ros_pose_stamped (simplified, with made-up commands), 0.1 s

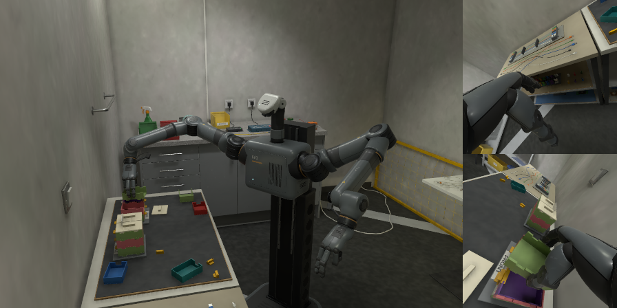R 476 -572 978, -1 1 -100, 73 69 0, 72, tips 17 6 124, 28 94 125, 6 94 125, -14 42 56. L 421 467 976, 0 0 -100, -100 9 0, 96, tips 17 13 122, 29 -106 123, 6 -107 125, -13 -40 67. Base. Camera 1412 898 1681, -72 -63 -29, -65 76 -1
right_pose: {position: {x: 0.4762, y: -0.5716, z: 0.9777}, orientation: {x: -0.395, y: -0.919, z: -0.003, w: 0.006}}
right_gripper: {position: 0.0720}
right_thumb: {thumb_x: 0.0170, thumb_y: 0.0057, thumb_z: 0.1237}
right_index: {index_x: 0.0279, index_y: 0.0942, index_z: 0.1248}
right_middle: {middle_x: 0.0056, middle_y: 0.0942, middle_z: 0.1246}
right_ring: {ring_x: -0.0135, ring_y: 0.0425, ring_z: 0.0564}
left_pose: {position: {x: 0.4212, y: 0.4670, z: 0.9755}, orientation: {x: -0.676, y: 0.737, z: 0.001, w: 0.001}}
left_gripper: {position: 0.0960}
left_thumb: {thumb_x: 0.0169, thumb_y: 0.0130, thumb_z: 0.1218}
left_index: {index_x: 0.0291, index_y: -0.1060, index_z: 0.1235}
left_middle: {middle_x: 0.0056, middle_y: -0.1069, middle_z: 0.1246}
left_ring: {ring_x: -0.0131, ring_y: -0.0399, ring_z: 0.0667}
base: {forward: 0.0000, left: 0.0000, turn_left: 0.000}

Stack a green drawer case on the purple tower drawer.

right_pose: {position: {x: 0.4730, y: -0.5984, z: 0.9735}, orientation: {x: -0.347, y: -0.938, z: 0.001, w: 0.003}}
right_gripper: {position: 0.0568}
right_thumb: {thumb_x: 0.0190, thumb_y: 0.0307, thumb_z: 0.1217}
right_index: {index_x: 0.0269, index_y: 0.0801, index_z: 0.1258}
right_middle: {middle_x: 0.0056, middle_y: 0.0822, middle_z: 0.1236}
right_ring: {ring_x: -0.0134, ring_y: 0.0422, ring_z: 0.0567}
left_pose: {position: {x: 0.4211, y: 0.4673, z: 0.9754}, orientation: {x: -0.676, y: 0.737, z: 0.002, w: 0.001}}
left_thumb: {thumb_x: 0.0169, thumb_y: 0.0127, thumb_z: 0.1220}
left_ring: {ring_x: -0.0130, ring_y: -0.0399, ring_z: 0.0666}
